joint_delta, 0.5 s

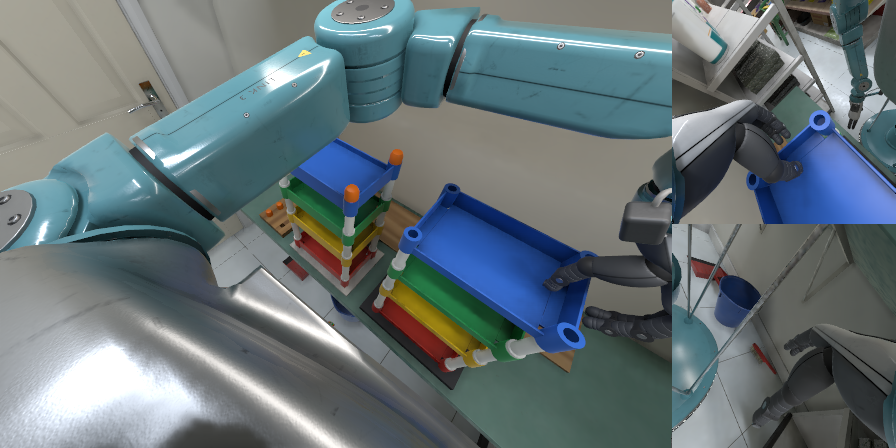R joints -16 29 -53 65 -91 -23 120, 129 -223 600, 4 -4 -100, 92 38 2, 96, tips 15 -12 123, 21 106 124, 4 106 125. L joints 105 -3 -88 84 105 -69 -9, 353 -136 1177, 3 23 -97, 11 97 23, 40, tips 15 -19 124, 21 -74 126, 4 -74 125. Torso joints 412. Base. Head 38 53. Camera 95 46 1460, 47 37 -80, 62 -79 0

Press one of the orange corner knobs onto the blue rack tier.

R499500501501501500499500t500500500i500500500 L534496522479534472491499t500500500i500500500m500500500 B500500500
